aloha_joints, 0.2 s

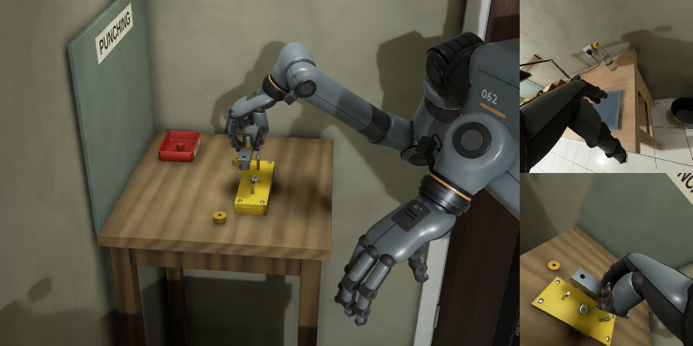R joints -17 26 33 133 25 -91 19, 367 -526 125, 1 -1 -100, 84 -54 1, 22, tips 17 26 124, 25 65 125, 6 65 125, -13 42 56. L joints 41 62 -29 142 51 -101 69, 483 147 255, 0 0 -100, -100 0 0, 96, tips 17 13 122, 29 -106 123, 6 -107 125, -18 -107 121. Torso joints 676. Base. Camera 931 685 822, -38 -78 -50, -90 44 0
[0.722, 1.083, -0.515, 2.481, 0.898, -1.755, 1.205, 1.00, 0.017, 0.013, 0.122, 0.029, -0.106, 0.123, 0.006, -0.107, 0.125, -0.018, -0.107, 0.121, -0.298, 0.450, 0.582, 2.330, 0.436, -1.588, 0.335, 0.23, 0.017, 0.026, 0.124, 0.025, 0.065, 0.125, 0.006, 0.065, 0.125, -0.013, 0.042, 0.056, 0.676, 0.000, 0.000, 0.000]

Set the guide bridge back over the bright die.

[0.718, 1.085, -0.513, 2.482, 0.896, -1.752, 1.204, 1.00, 0.017, 0.013, 0.122, 0.029, -0.106, 0.123, 0.006, -0.107, 0.125, -0.018, -0.107, 0.121, -0.347, 0.424, 0.588, 2.375, 0.451, -1.582, 0.334, 0.08, 0.019, 0.048, 0.117, 0.024, 0.055, 0.122, 0.006, 0.053, 0.121, -0.013, 0.042, 0.056, 0.677, 0.000, 0.000, 0.000]
